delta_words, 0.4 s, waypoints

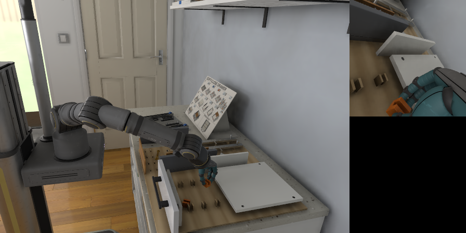R 130 561 762, 0 100 0, 75 0 66, 16, tips 14 24 104, 19 54 105, 5 53 105. Base. Camera 627, 1 37 93, 100 -2 0

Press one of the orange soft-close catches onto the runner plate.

R up 6 close 14t502521492i499490496m499489495
